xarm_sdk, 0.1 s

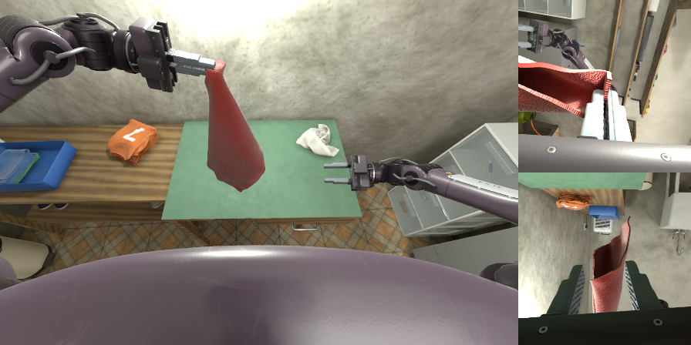R 451 -238 273, 14 96 -26, -98 11 -14, 42. L 487 97 628, -6 -98 -17, 5 -17 98, 3. Base. Head 0 60. Camera 123 -1 853, 50 0 -87, 0 -100 0
right.set_servo_cartesian([450.6, -237.7, 273.1, -151.8, 73.1, -69.0])
right.set_gripper_position(328)
left.set_servo_cartesian([486.7, 96.7, 627.7, 99.7, 3.4, -2.8])
left.set_gripper_position(20)
base.move(0.0, 0.0, 0.0)
head.move(-0.1, 60.1)

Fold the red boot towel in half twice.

right.set_servo_cartesian([450.3, -237.7, 273.2, -151.8, 73.2, -69.0])
left.set_servo_cartesian([486.5, 97.1, 628.0, 99.9, 3.2, -4.5])
left.set_gripper_position(3)
head.move(0.0, 60.0)
